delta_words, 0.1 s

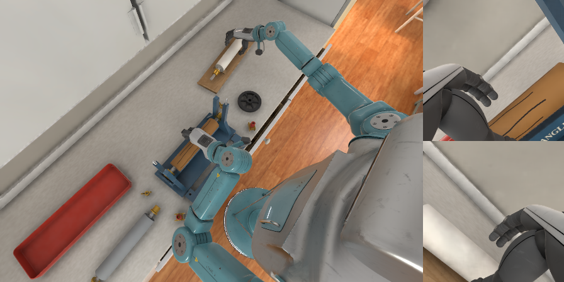R 115 730 759, -25 96 16, -81 -29 51, 63, tips 15 8 124, 21 85 125, 4 86 125. L -46 664 247, -23 96 18, 75 29 -59, 62, tips 15 -8 125, 21 -86 125, 5 -85 126. Base. Camera 801, 1 93 35, 100 -1 0

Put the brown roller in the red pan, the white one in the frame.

R right 1 down 2 tipaway 0 open 1t500500500i500500500m500500500 L down 1 tipaway 0t500500500i500500500m500499500 B500500500
